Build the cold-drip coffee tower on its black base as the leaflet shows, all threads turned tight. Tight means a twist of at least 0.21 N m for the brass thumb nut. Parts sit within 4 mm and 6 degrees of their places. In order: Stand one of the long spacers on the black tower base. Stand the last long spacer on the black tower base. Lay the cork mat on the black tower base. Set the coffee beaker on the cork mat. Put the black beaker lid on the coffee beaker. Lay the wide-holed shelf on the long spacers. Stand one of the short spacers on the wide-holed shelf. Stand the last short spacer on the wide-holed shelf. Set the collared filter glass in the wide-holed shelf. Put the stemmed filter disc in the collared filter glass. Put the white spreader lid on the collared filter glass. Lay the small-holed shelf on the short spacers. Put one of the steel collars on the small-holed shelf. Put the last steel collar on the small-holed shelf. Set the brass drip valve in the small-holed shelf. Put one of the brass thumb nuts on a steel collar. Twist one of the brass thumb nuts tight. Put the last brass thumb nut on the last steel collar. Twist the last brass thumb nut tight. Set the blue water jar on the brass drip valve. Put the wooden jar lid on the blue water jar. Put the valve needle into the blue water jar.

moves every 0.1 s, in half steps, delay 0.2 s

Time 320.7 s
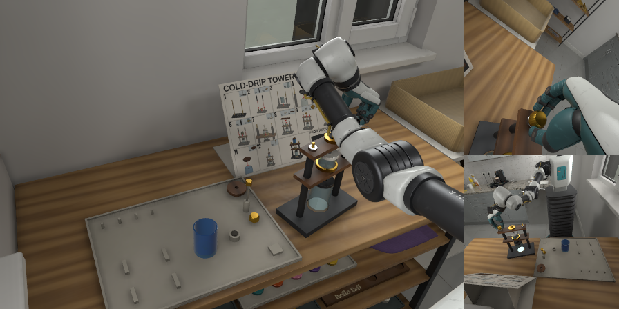C536 R582632479499600500594500533022t515527624i524565625m506565625r490543556l478542551e571606393

R500498496500396500500r500498506l501497503
R498498496500382500500t500498500r500500505l500499504
R498496496501372502500r500499503l500499503
R498494496501370502500r500500502
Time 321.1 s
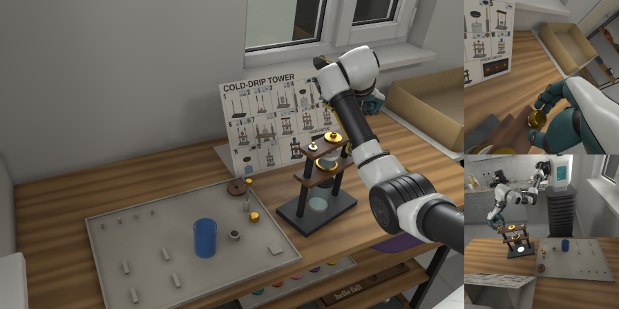C536 R582633479500600499553501585034t515522624i524571625m506571625r490540560l478540553e581621389

R498494496501374502500r500500502l500500503
R498494496501376502500r500500502
R498496496501386502500t500505500i499495500m500495500r500500504l501499504
R499494498500396504500
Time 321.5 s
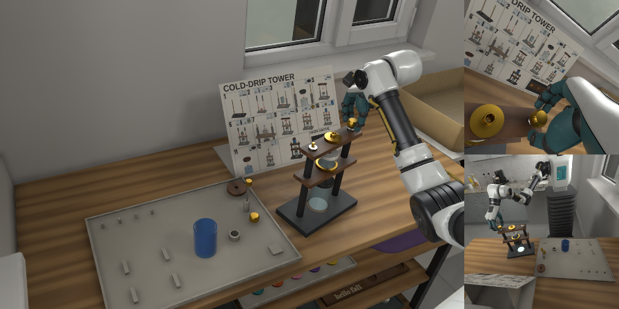C536 R582633479501600499470501595034t515522624i524571625m506571625r490541563l478540557e600624387

R499494498499404503500t500505500i500495500m500495500
R501494497499414503500t500504500i500495500m500495500
R500494496501428502500t500504500m500499500
R499494494501452502500t500503499i500498499m500499499r500500499
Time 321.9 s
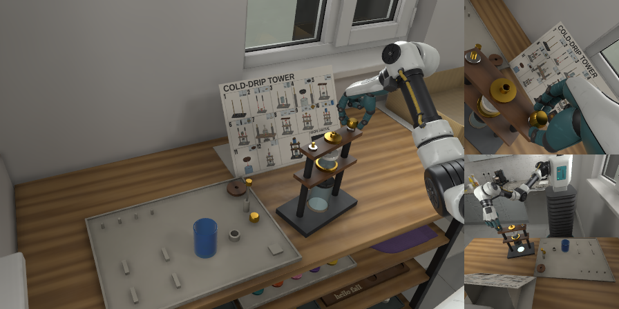C536 R582633479501600500420501560025t515527624i524567625m506567626r490540566l479539560e605613393

Rt500507498i499496498m500497498r500500497l500501498
R499496494t500511497i499495498m500495498l501500497
Rt500510497r500500497l501500497
Rt500510497i499495499m500495498r500500497l501500497
